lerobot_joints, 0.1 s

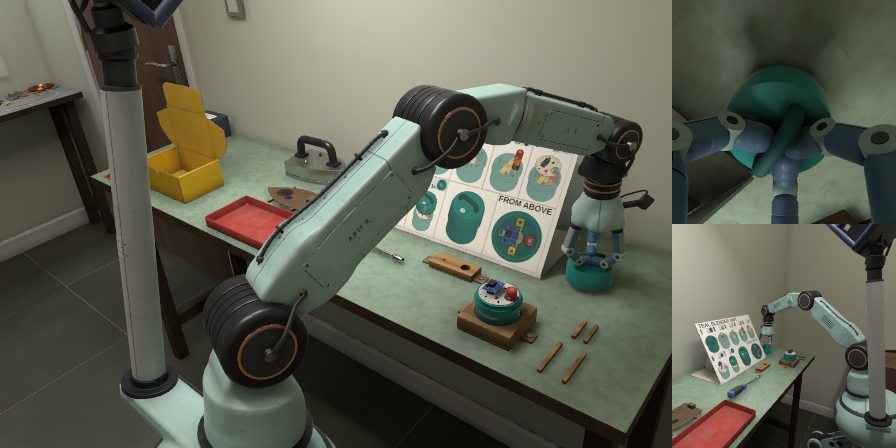R joints 21 40 63 5 67 135, 569 -224 46, 0 0 -100, -93 -37 0, 5, tips 0 -16 132, 6 4 132, -6 4 132. Torso joints 146. Base. Camera -364 -526 687, 60 63 -50, 68 -73 -10
{"j1.pos": 21.4, "j2.pos": 39.9, "j3.pos": 62.8, "j4.pos": 4.8, "j5.pos": 66.6, "j6.pos": 135.1, "grip.pos": 3, "thumb_x.pos": 0.0, "thumb_y.pos": -16.4, "thumb_z.pos": 132.3, "index_x.pos": 6.2, "index_y.pos": 4.4, "index_z.pos": 131.7, "middle_x.pos": -5.8, "middle_y.pos": 4.4, "middle_z.pos": 132.2, "t1.pos": 145.7, "forward.pos": 0.0, "left.pos": 0.0, "turn_left.pos": 0.0}

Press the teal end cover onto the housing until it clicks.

{"j1.pos": 21.6, "j2.pos": 38.3, "j3.pos": 62.9, "j4.pos": 4.8, "j5.pos": 68.0, "j6.pos": 129.6, "grip.pos": 0, "thumb_x.pos": 0.0, "thumb_y.pos": -10.1, "thumb_z.pos": 129.0, "index_x.pos": -0.9, "index_y.pos": -0.3, "index_z.pos": 126.2, "middle_x.pos": 1.3, "middle_y.pos": -0.5, "middle_z.pos": 126.5, "t1.pos": 145.7, "forward.pos": -0.1, "left.pos": 0.0, "turn_left.pos": 0.0}
